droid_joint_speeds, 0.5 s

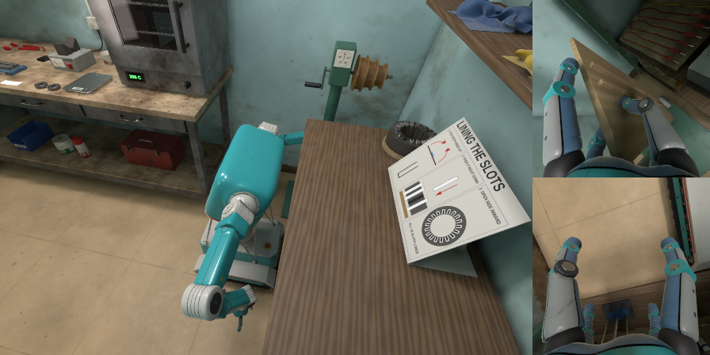R joints -26 92 -26 127 52 -45 18, 103 -470 358, -25 1 -97, 86 45 -22, 126, tips 0 -73 123, 72 0 123, 0 72 123, -72 0 123. L joints 11 45 19 130 49 -69 98, 508 396 584, 76 -19 -62, -23 -97 1, 3, tips 0 5 122, 75 0 122, 0 -12 122, -88 0 115. Torso joints 93. Base. Camera 271 -837 1605, -11 70 -71, 98 19 3

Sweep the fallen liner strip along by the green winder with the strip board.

[0.00, 0.00, 0.00, 0.00, 0.00, 0.00, 0.00, 0.00, 0.000, 0.000, 0.000, 0.000, 0.000, 0.000, 0.000, 0.000, 0.000, 0.000, 0.000, 0.000, 0.23, -0.01, -0.15, -0.20, -0.08, 0.01, 0.01, 1.00, 0.000, 0.000, 0.000, 0.000, 0.000, 0.000, 0.000, 0.000, 0.000, 0.000, 0.000, 0.000, 0.000, 0.000, 0.000, 0.000]
